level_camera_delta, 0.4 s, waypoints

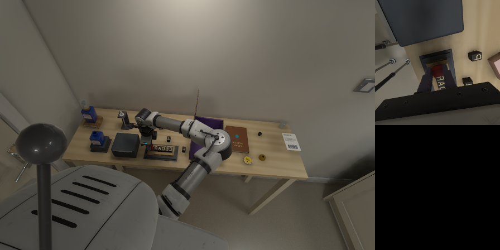R -154 865 553, 0 100 -1, 6 1 100, 25. Base. Camera 927, 4 78 63, 100 -6 0

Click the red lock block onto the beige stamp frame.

R507507499500500500475 B500500500
